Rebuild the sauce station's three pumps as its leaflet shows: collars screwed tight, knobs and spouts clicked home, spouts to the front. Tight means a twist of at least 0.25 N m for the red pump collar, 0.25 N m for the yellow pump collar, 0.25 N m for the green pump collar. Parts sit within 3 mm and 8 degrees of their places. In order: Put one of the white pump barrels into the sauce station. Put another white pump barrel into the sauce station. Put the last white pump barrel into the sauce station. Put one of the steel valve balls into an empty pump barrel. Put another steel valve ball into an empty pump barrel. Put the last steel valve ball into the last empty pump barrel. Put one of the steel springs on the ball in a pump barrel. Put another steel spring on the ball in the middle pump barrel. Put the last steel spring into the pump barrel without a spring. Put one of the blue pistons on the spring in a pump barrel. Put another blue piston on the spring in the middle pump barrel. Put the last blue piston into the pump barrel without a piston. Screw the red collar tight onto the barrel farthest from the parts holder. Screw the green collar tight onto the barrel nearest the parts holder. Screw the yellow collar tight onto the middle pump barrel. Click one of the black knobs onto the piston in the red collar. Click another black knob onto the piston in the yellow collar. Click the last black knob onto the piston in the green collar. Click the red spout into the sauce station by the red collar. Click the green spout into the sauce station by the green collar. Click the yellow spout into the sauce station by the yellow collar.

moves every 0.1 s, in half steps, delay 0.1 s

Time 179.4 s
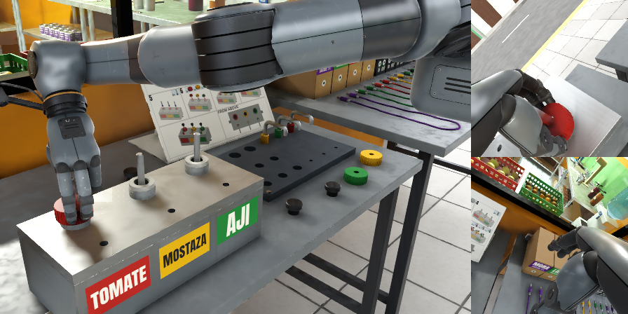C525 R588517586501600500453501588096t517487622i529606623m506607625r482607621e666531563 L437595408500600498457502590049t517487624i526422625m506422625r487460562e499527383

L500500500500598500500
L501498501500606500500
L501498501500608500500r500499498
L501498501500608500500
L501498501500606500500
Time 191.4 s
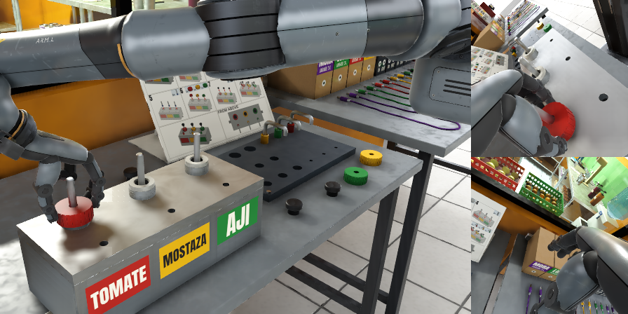C525 R587517586501600499453501588096t517487622i529606623m506607625r482607621e665530563 L437596409501600501430501428049t517487624i526421625m506423625r486458556e499524381

Lt501490499i499507499m500506498
L503500494501498499500t500498500i500502500m500501500
Lt500501500i500499500m500499500
L503500494499496499500t500502500i500499500m500499500
R503500497 L503500497499490499500t501502500i500498500m500499500
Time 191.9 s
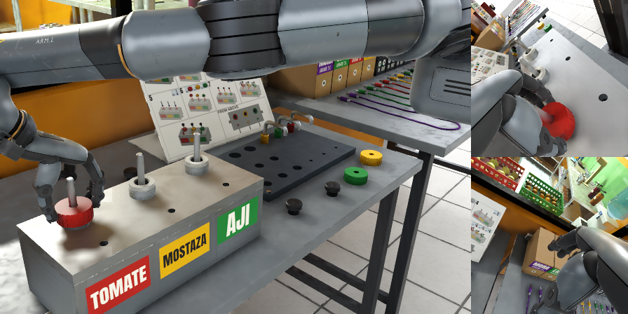C525 R587517586501600499453501588096t517487622i529606623m506607625r482607621e665530563 L437596408501600501431501428051t516488624i527420625m506421625r486458556e499524381

L503500500501474499500t501503500i500498500m500499500
L503500500501450499500t500506500i501493500m500493500r500501502
L500498500501422499500m500491499r500501505
L501498501501400499500t500504500m500492499r500500506e552442425
L503496503501390499500m500498500r500501505
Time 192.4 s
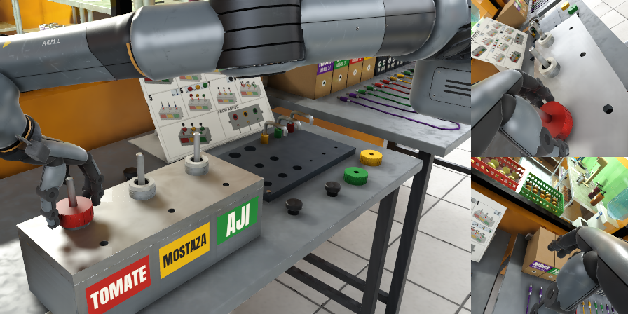C525 R587517586501600499452501588096t517487622i529606623m506607625r482607621e665531563 L437596408501600500461500408063t517493624i527414625m506414625r487458558e505519371

L506496503503394500500m500501500r500501505
L504498504503410500500r500501504
L503500503503424500500
L501500501503432500500r500500502
L501500501503442500500
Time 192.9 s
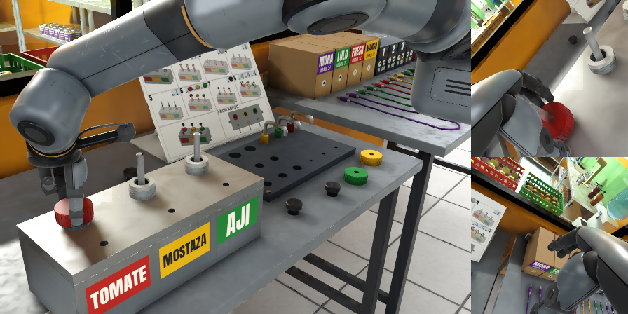C525 R588517586500600499453501588096t517487622i529606623m506607625r482607621e666531563 L437596408500600500545500411067t517495624i527412625m506412624r487459566e518504358

R500498500 L501500501503452500500
L500500503503458500500
L500500503501462501500
L500500503500462500500
L500500503500458500500
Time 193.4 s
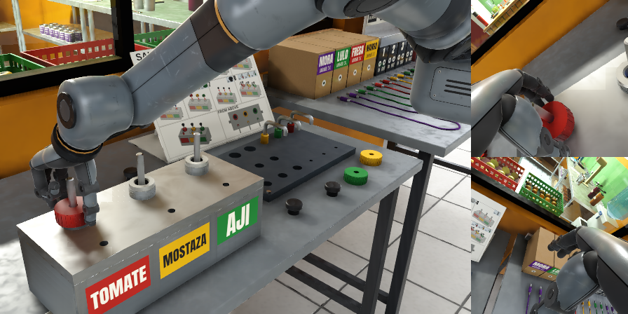C525 R588517586501600499453501588096t517487622i529606623m506607625r482607621e666531563 L438596408500600501579501439067t517495624i527412625m506412624r487460567e523500355

L500500500501454501500
L500500500501450501500
L499498501501446501500
L497498503501438501500
L499500501501418501500
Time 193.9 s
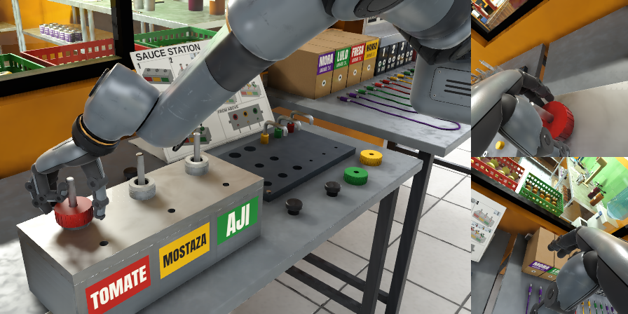C525 R588517586500600500453501588096t517487622i529606623m506607625r482607621e665531563 L438596408499600501598501479067t517495624i527412625m506412624r487460567e523501355

L499500501501400501500
L500500503500392500500
L501500501499392499500e444552543
L501500501499392499500
L500500503499392499500
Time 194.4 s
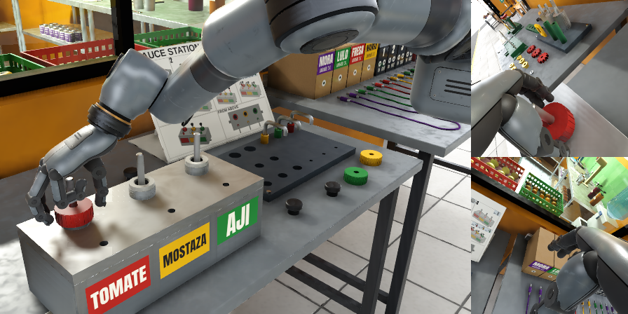C525 R588517586500600500453501588096t517487622i529606623m506607625r482607621e666531563 L438596408498600501578501563067t517495624i527412625m506412624r487460567e514511361

L501502501500392497500
L500500503500392497500e452546571
L500502503500392497500
L503500503500400497500
L503500503500420497500
